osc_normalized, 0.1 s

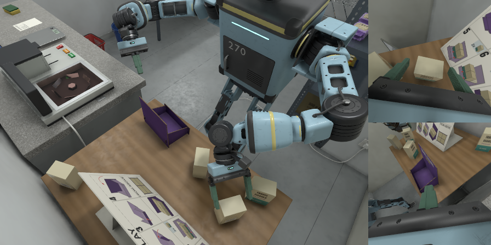R 496 -240 1093, 27 69 -67, 92 -40 -4, 0. L 597 338 1000, 35 65 -67, 88 -48 0, 97. Base. Camera 863 370 1644, -45 -42 -79, -72 70 3

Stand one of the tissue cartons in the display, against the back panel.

[0.000, 0.000, 0.000, 0.000, 0.000, 0.000, 1.00, 0.017, 0.010, -0.048, 0.000, 0.000, 0.000, -0.77, 0.000, 0.000, 0.000]
